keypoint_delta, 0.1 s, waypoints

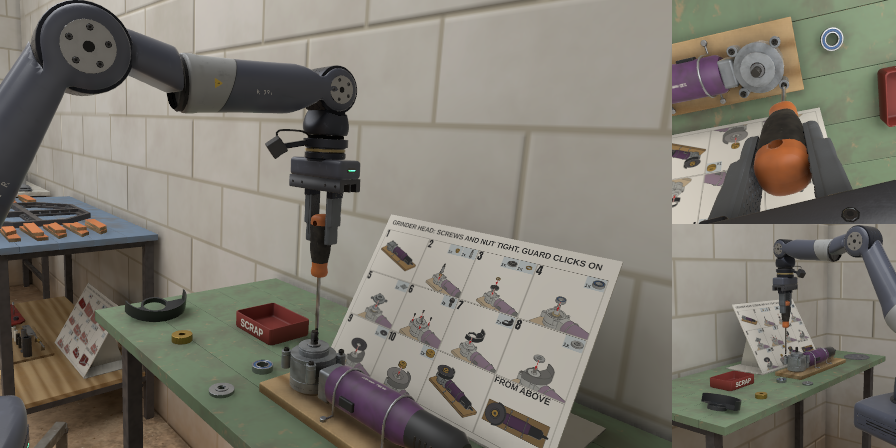R -14 158 795, 1 100 0, -73 1 68, 31. Camera 411, 1 17 98, 100 -6 0

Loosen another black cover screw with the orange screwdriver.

R500500499469500515532499485
